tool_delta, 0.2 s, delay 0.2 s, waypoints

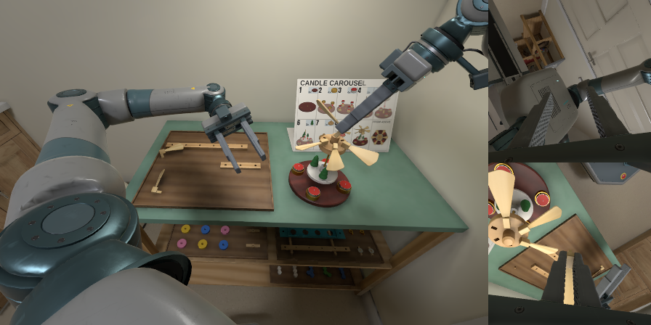R 231 251 391, -48 87 10, -65 -28 -70, 11. L 11 314 341, 40 18 -90, 89 -30 34, 55. Base. Head 40 43. Camera 567, 0 68 73, 100 0 0

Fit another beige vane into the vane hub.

R482445490515510572489 L497413421505529443500 B500500500
